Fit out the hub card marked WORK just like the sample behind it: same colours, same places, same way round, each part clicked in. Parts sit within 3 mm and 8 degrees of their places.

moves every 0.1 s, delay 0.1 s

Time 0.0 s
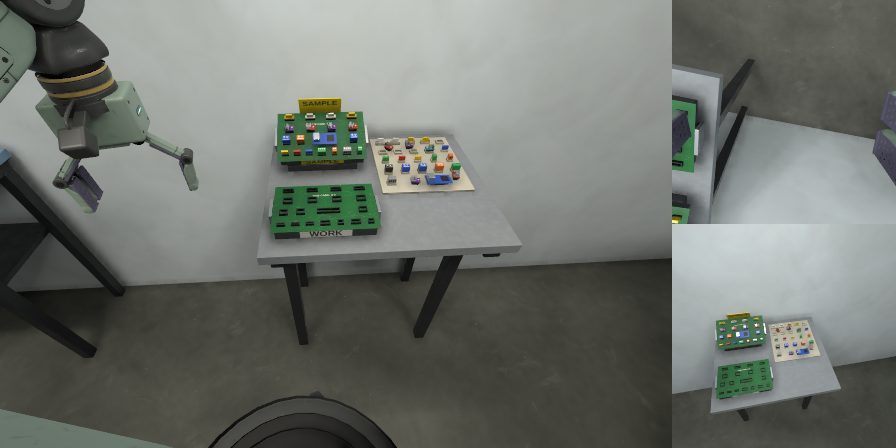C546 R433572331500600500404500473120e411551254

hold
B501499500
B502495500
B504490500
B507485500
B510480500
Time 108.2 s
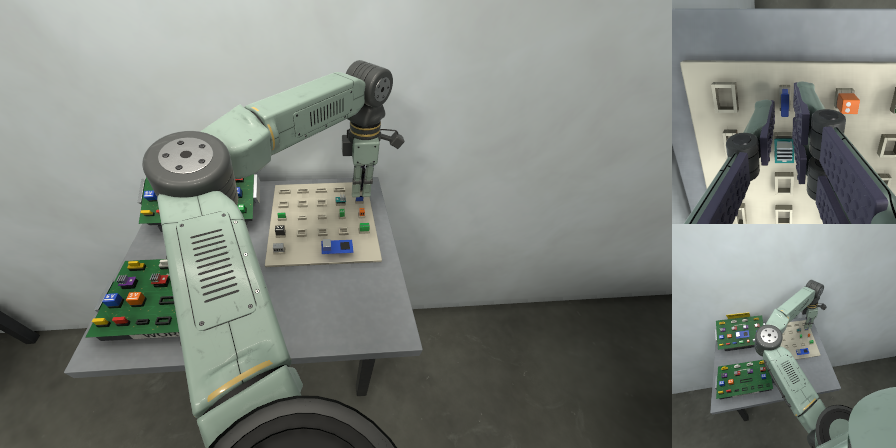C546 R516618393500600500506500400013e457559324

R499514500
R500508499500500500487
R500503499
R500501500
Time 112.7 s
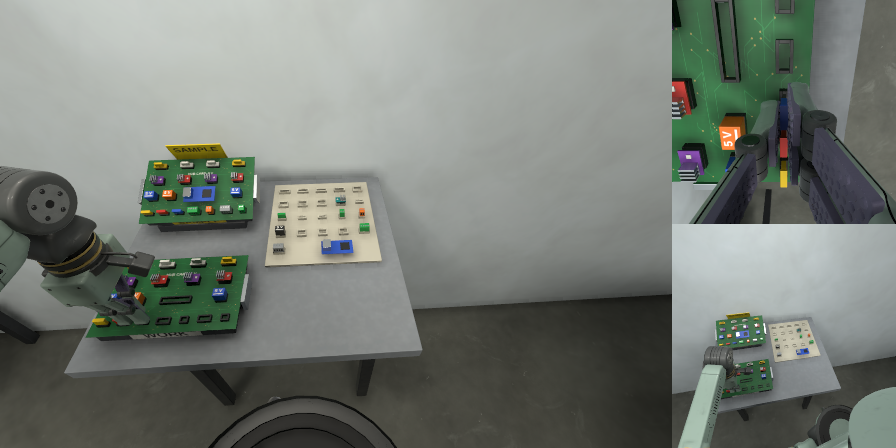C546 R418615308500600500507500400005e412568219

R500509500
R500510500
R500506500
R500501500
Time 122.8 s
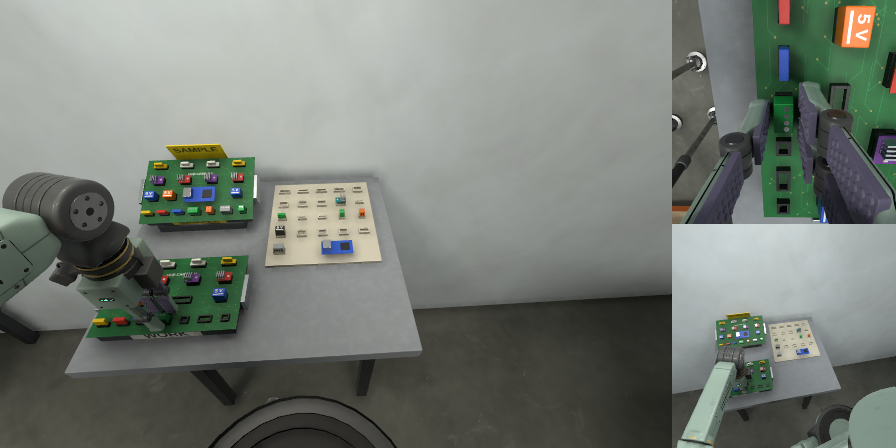C546 R427617308500600500493500600020e416550219

R508484507
R517488514e496499518
R529494523e489510532
R539499531e489506544
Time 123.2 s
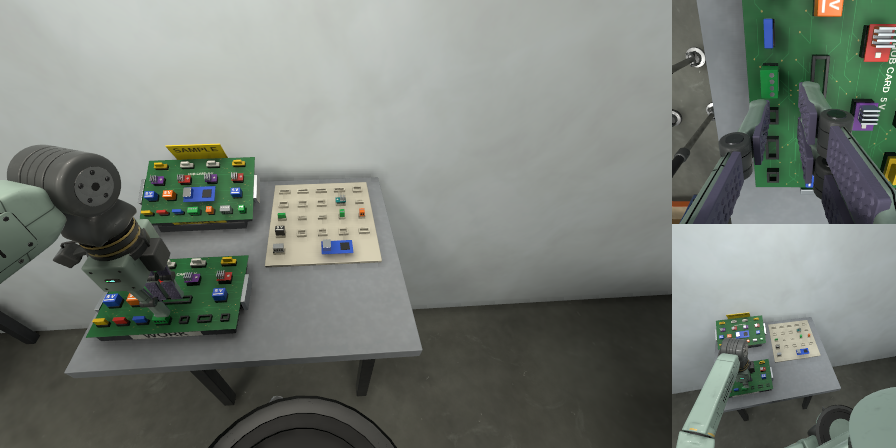C546 R432611313500600500493500600020e415547222

R545501535e495495553
R546500536e500490555
R547500537e499504558
R547500537e501511560
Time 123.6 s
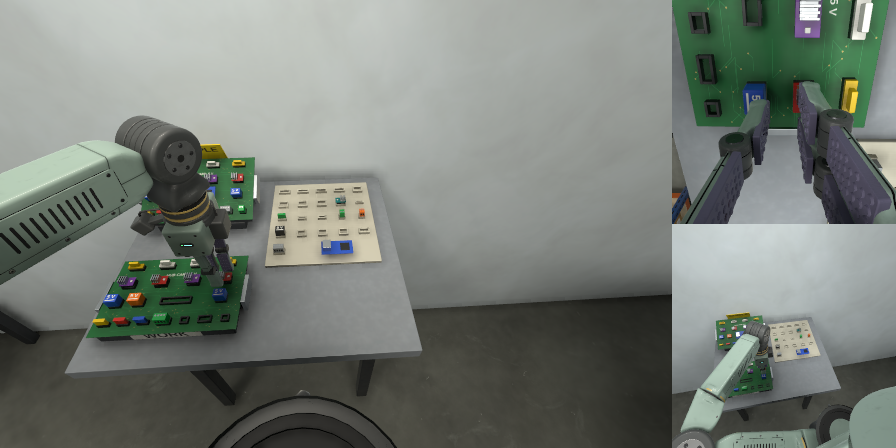C546 R451611328499600499493501600020e412547244

R548500538e508505561
R548500538e515497559
R547500537e520495556
R547500537e524496554
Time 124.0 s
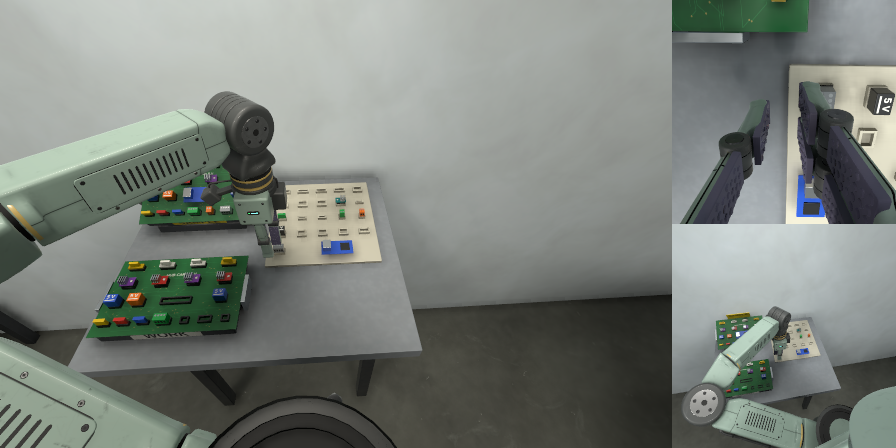C546 R471611344500600499493501600020e415549270

R547500537e528497552
R547499537e531499550
R548499538e534501549
R547501538
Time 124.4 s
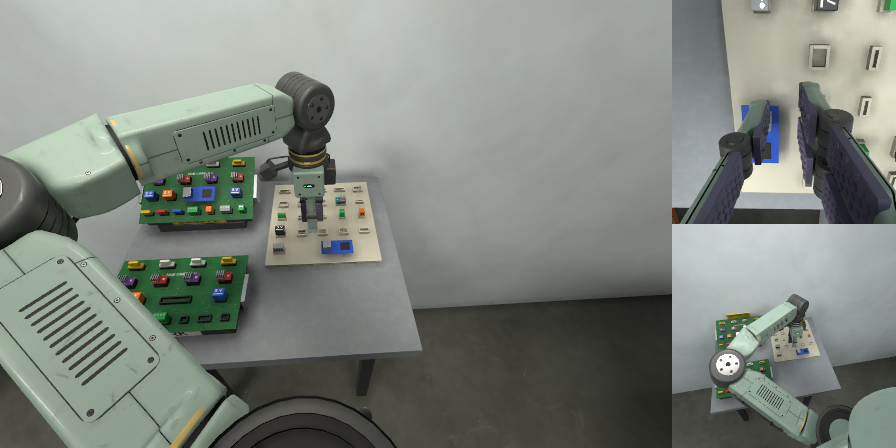C546 R492611360500600499493501600020e427547293

R547503537
R544506535
R537512530
R526515522
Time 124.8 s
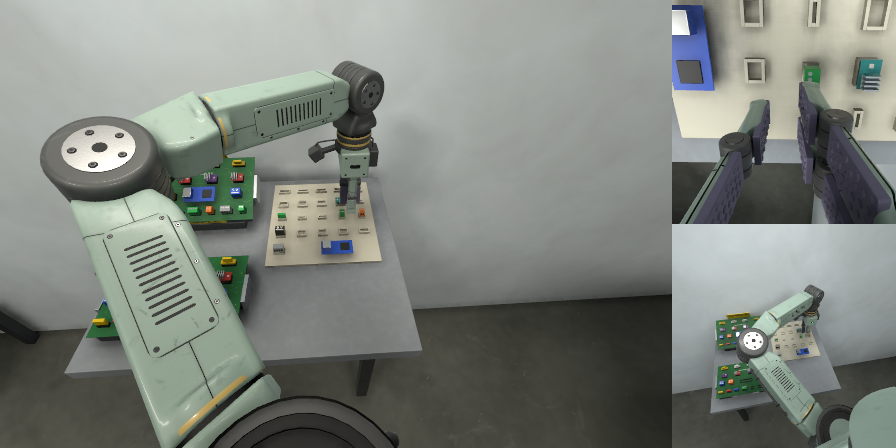C546 R511613375500600499493501600020e444549312

R514513513
R505509505
hold
hold
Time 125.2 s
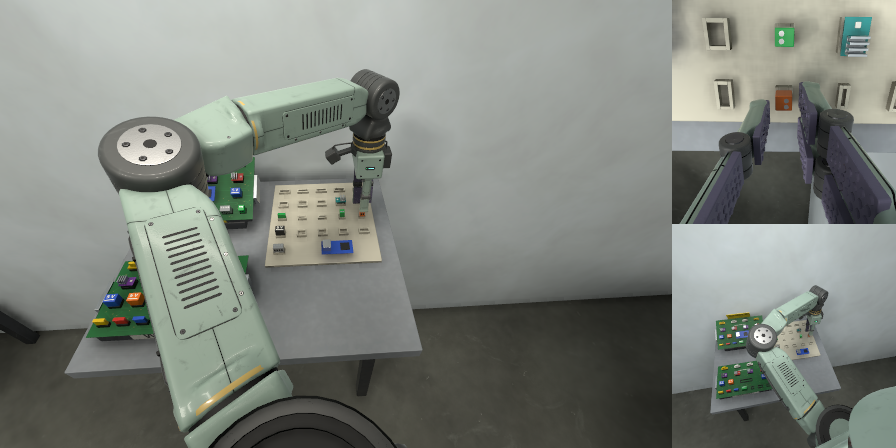C546 R517618380500600499493501600020e451552318

hold
hold
R499507500
R499514500
R499514500
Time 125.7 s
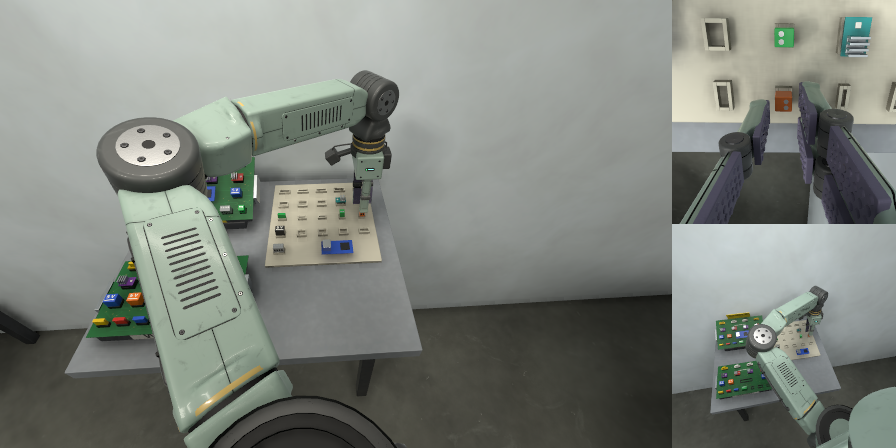C546 R517619380500600500493500600020e451553318

R500508500500500500480
R500504500
hold
hold
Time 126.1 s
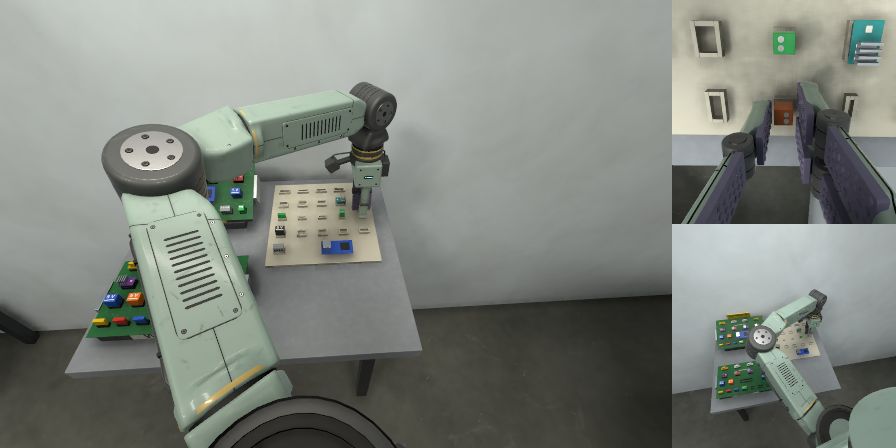C546 R516623380500600500493500600014e451555319

hold
hold
hold
hold
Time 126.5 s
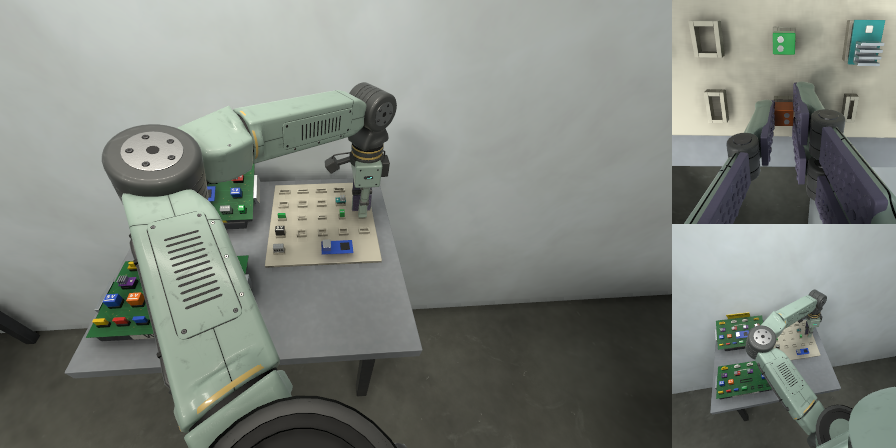C546 R516623380500600500493500600012e451555319

R500499500
R500493500
R499485499
R494474495
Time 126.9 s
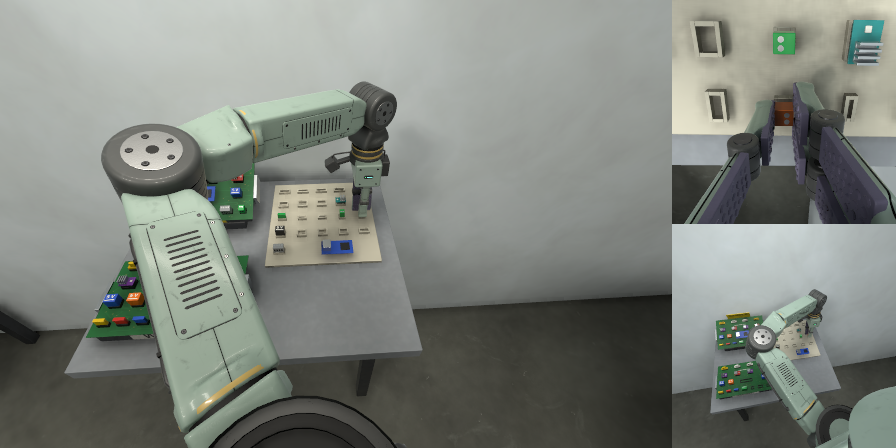C546 R516622380500600500493500600012e451554319

R487467489
R474473478
R463483469e465491468
R457493463
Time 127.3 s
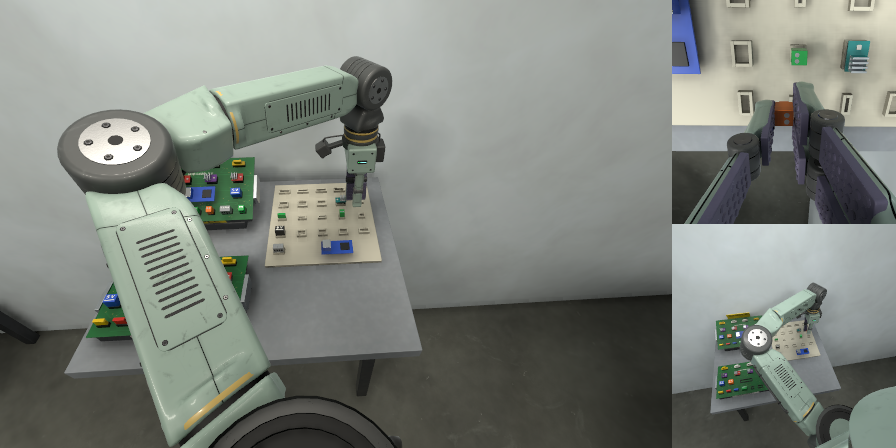C546 R512611377500600500493500600012e445547312

R453498460
R451500458
R451501458
R451501458e467504445
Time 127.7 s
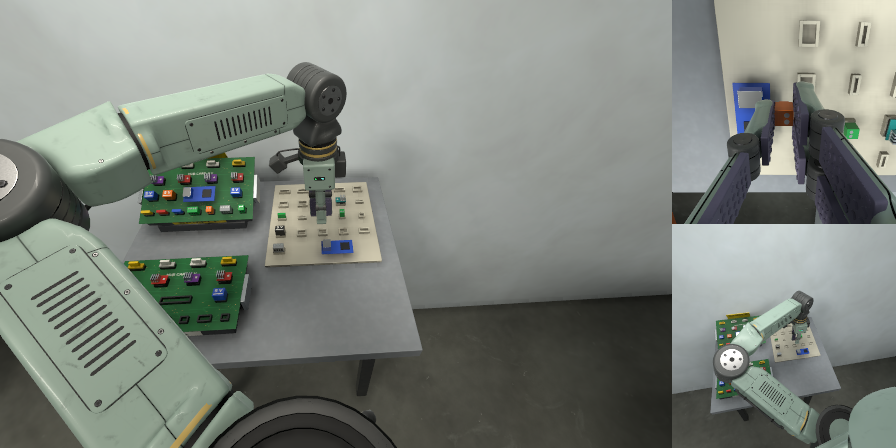C546 R491608358500600501493499600012e428545293

R451500457e470507442
R451500458
R450501458
R450501457
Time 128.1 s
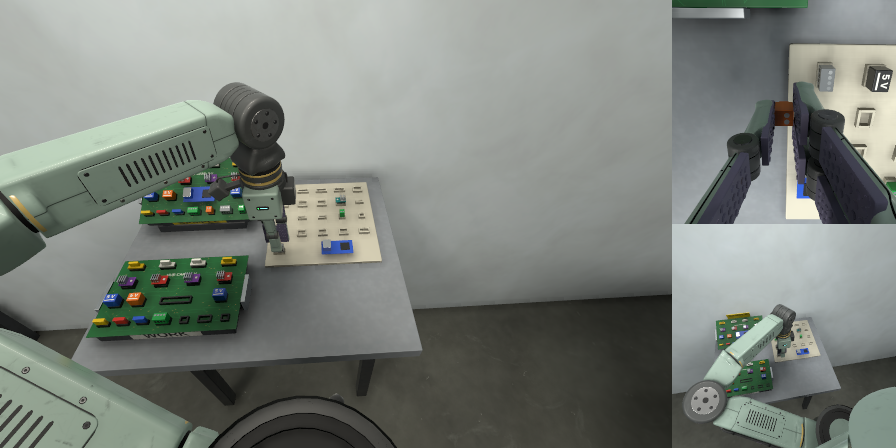C546 R470608340500600501493499600012e415547268

R450501457
R452502459e495513438
R453503459e499516441
R460507465
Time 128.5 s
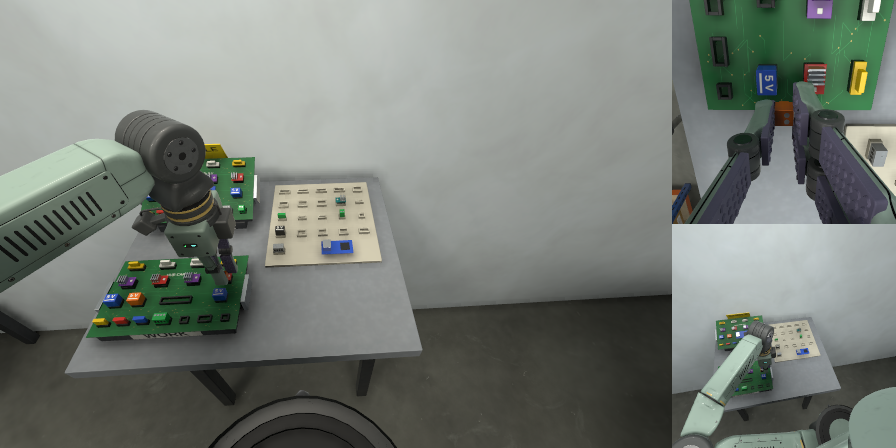C546 R449608322500600501493499600012e411552239

R469512473
R481513485
R491510493
hold
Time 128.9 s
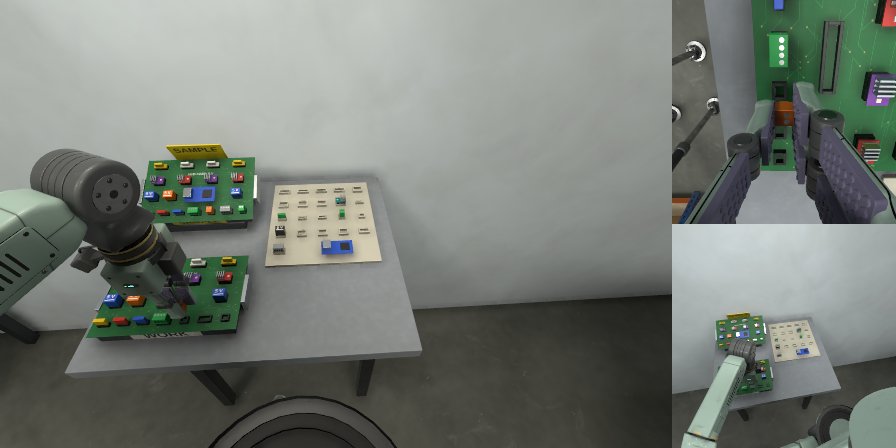C546 R436613310500600500493500600012e412558223

R500501500
hold
hold
R500503500
R500505500
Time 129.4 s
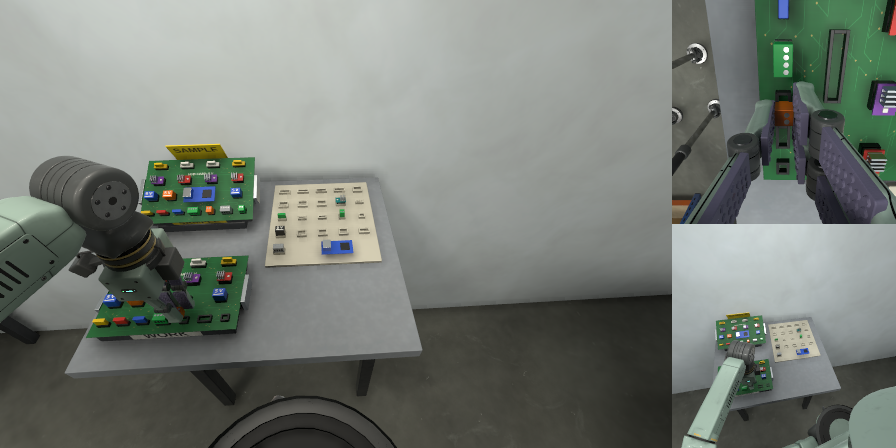C546 R436614309500600500493500600012e412558222

R500508500
R500509500
R500510500
R500508500
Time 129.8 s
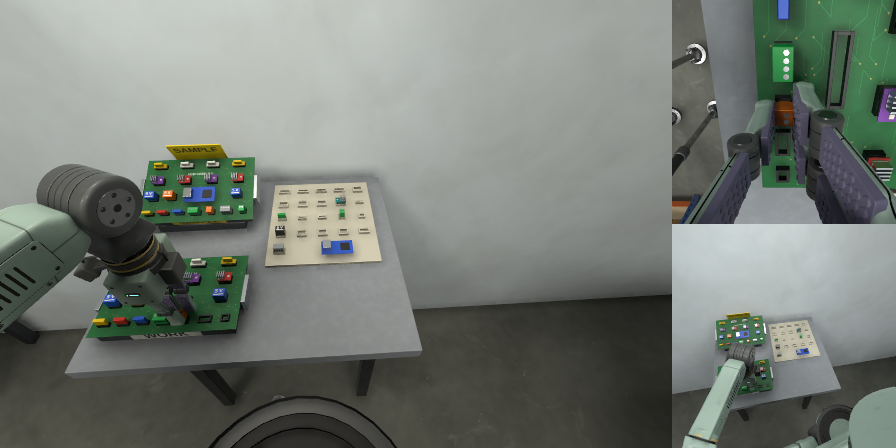C546 R435617309500600500493500600012e412560222

R500504500
R500501500
hold
hold
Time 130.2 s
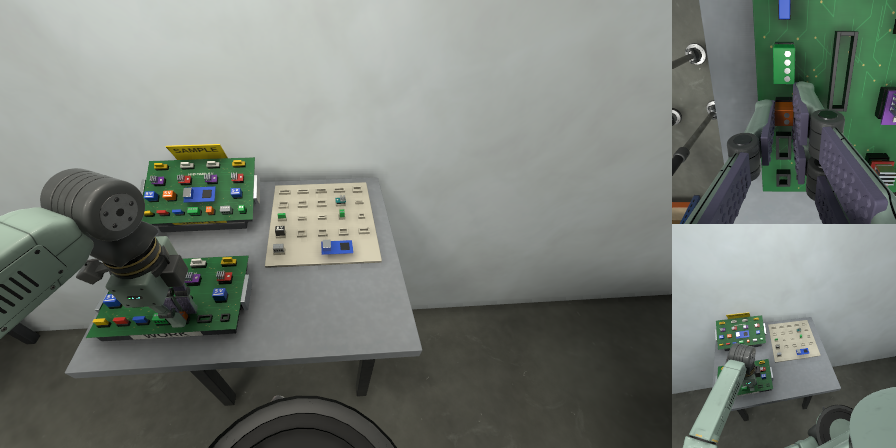C546 R435618309500600500493500600012e412560222

R500501501500500500514
R500501501500500500508
hold
hold
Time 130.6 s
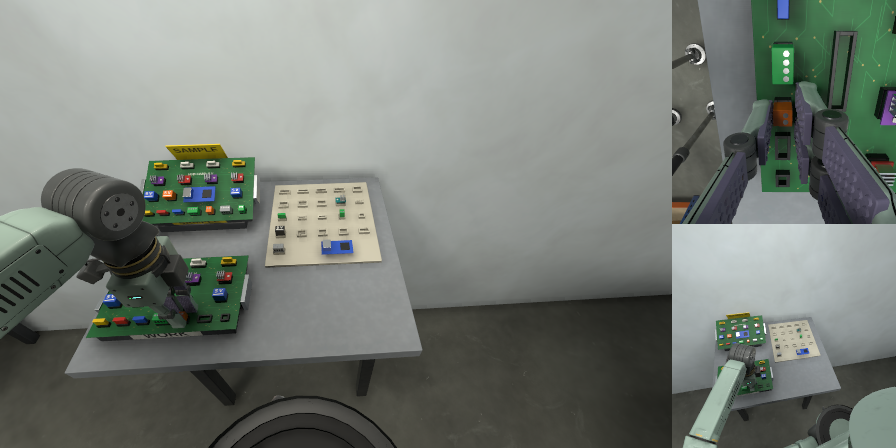C546 R436618309500600500493500600016e412560222

R500496499
R500489500
R502485503
R507486508
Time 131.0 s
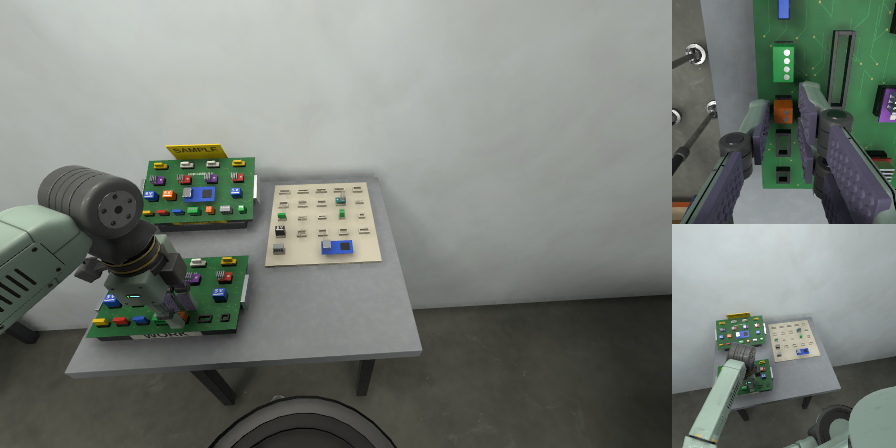C546 R436616309500600500493500600020e412559222

R514490517
R522495528
R528499535e495495546
R532500538
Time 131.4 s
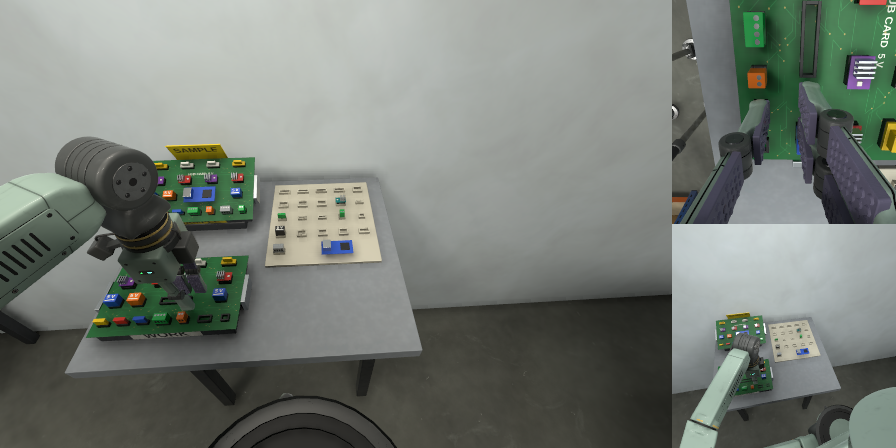C546 R441611317500600500493500600020e411555232

R532500539
R532500539
R532501539
R532503538
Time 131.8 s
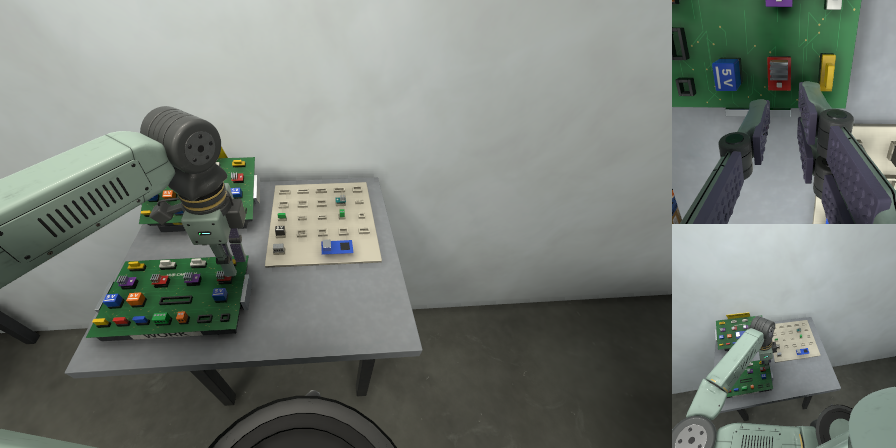C546 R455611334500600499493501600020e411552255

R530508535
R526514531
R517515522
R509512512
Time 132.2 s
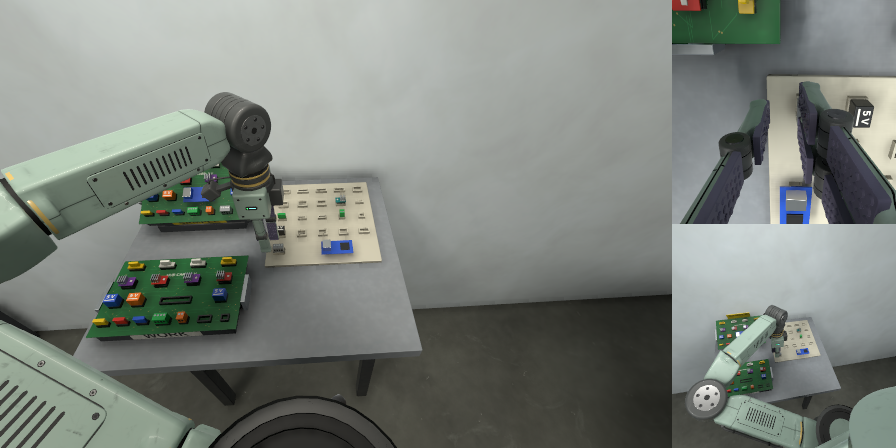C546 R467615349500600499493501600020e416551275

R503507505
hold
hold
R500500499
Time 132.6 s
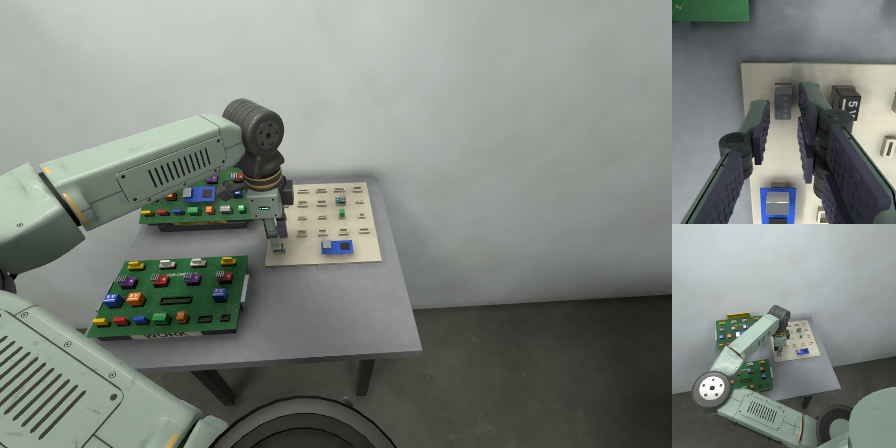C546 R470618352500600500493500600020e418553279

hold
R500504500
R500511500e497509500
R500514500
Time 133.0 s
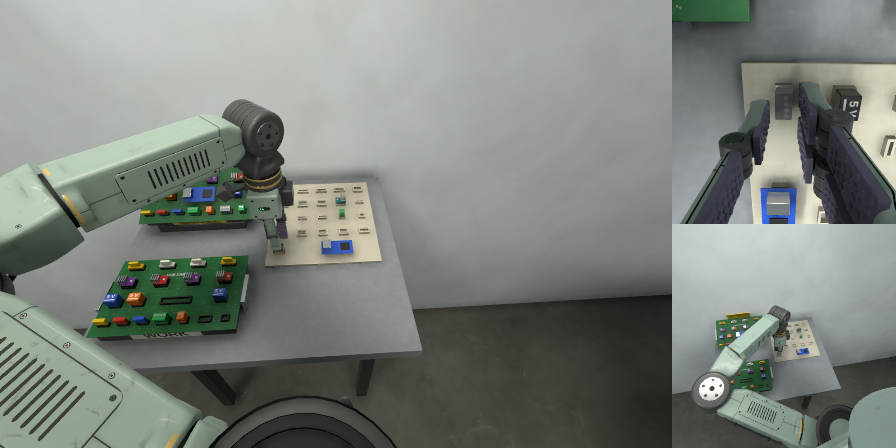C546 R470619352500600500493500600020e417553279

R500510500
R501505500501501500480
hold
hold
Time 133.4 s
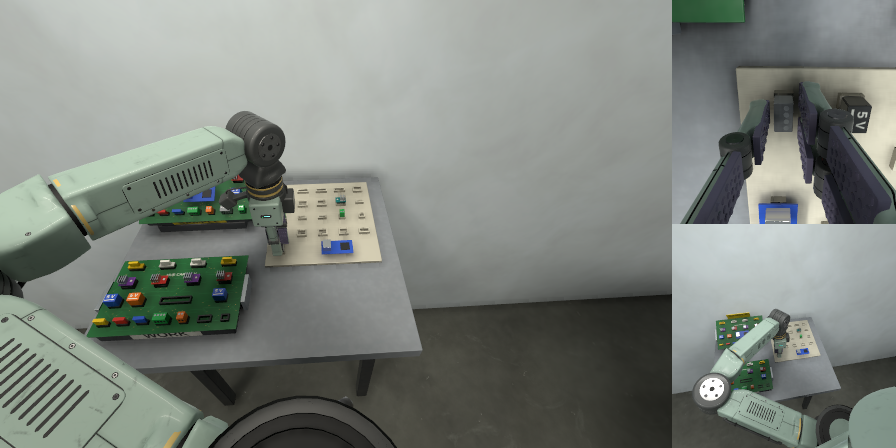C546 R470623352500600500494500600020e417556279

hold
hold
hold
hold
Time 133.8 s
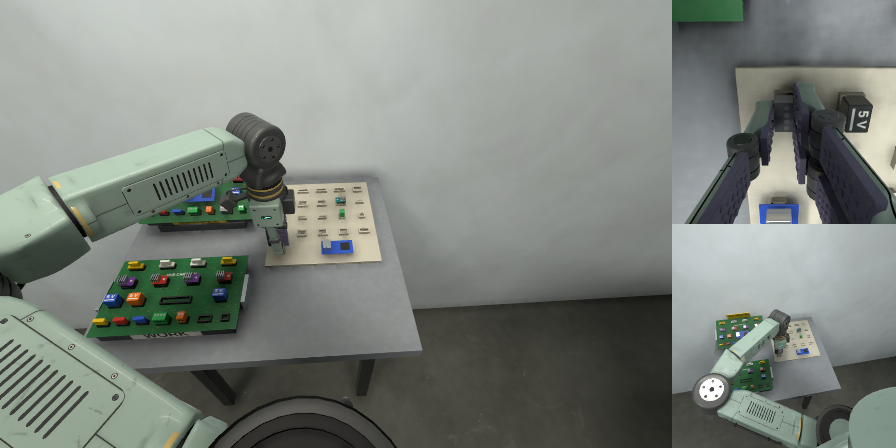C546 R470623352500600501494499600012e417556279

hold
R500496500
R500490500
R497480496
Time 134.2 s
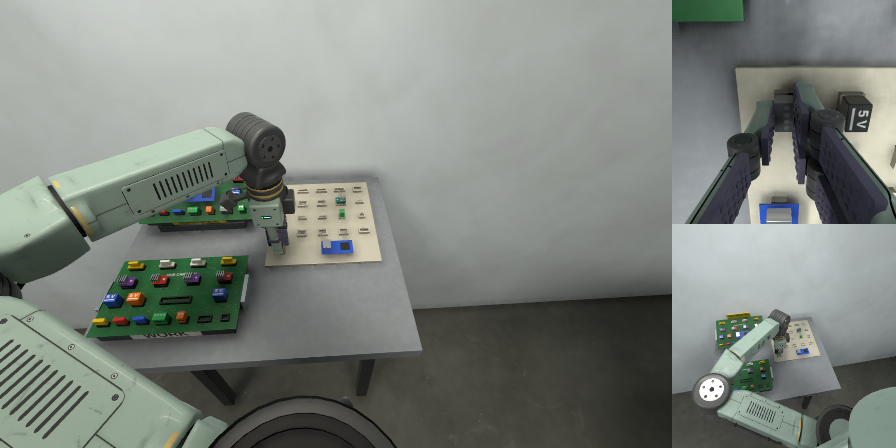C546 R470622352500600501494499600012e417556279

R494470490
R487470479
R479477466
R472488457499499499500
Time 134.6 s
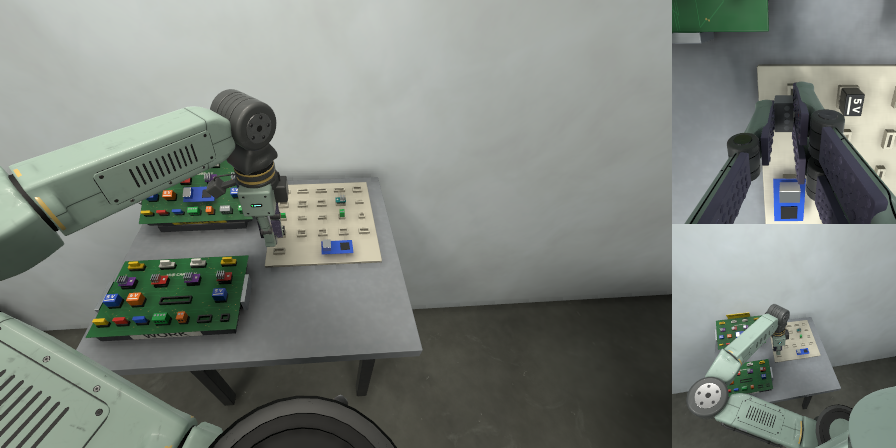C546 R467612347500600501494499600012e416550272

R470496452e487506443
R469501451e490511441
R469502450
R471505454
